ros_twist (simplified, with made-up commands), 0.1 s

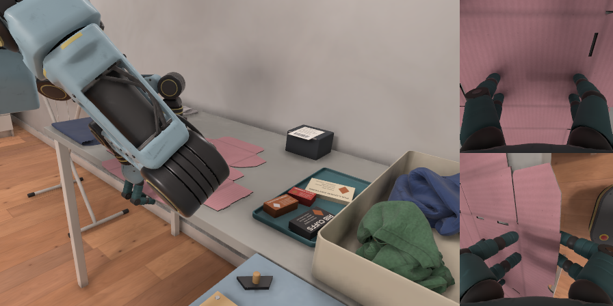R 357 -73 -2, 50 0 -87, -87 0 -50, 46, tips 19 -31 115, 19 31 115, -19 31 115, -19 -31 115. L 488 31 15, 0 0 -100, 0 100 0, 112, tips 19 64 131, 19 -63 132, -19 -64 132, -19 64 132. Base. Camera -69 -676 404, 70 61 -38, 67 -74 5

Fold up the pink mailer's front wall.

right_twist: {linear: {x: 0.028, y: 0.001, z: 0.113}, angular: {x: 0.00, y: 0.00, z: 0.00}}
right_gripper: {position: 0.045}
right_thumb: {thumb_x: 0.000, thumb_y: 0.000, thumb_z: 0.000}
right_index: {index_x: 0.000, index_y: 0.000, index_z: 0.000}
right_middle: {middle_x: 0.000, middle_y: 0.000, middle_z: 0.000}
right_ring: {ring_x: 0.000, ring_y: 0.000, ring_z: 0.000}
left_twist: {linear: {x: -0.004, y: 0.003, z: -0.002}, angular: {x: 0.00, y: 0.00, z: 0.00}}
left_gripper: {position: 0.112}
left_thumb: {thumb_x: 0.000, thumb_y: 0.000, thumb_z: 0.000}
left_index: {index_x: 0.000, index_y: -0.009, index_z: -0.003}
left_middle: {middle_x: 0.000, middle_y: 0.000, middle_z: 0.000}
left_ring: {ring_x: 0.000, ring_y: 0.000, ring_z: 0.000}
cmd_vel: {linear: {x: 0.000, y: 0.000}, angular: {z: 0.00}}
